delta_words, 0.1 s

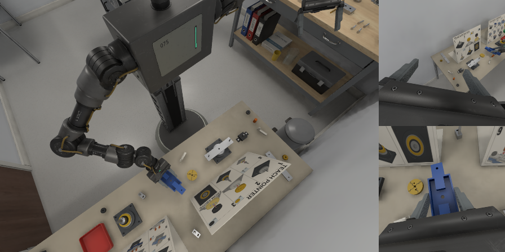R -139 929 93, 50 76 -42, -64 0 -77, 59. L 471 485 598, 3 53 -85, -97 20 10, 110. Base. Camera 1837, -4 92 39, 100 4 0

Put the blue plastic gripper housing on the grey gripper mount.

R right 26 up 14 away 25 ccw 11 close 10 L right 0 B500500500
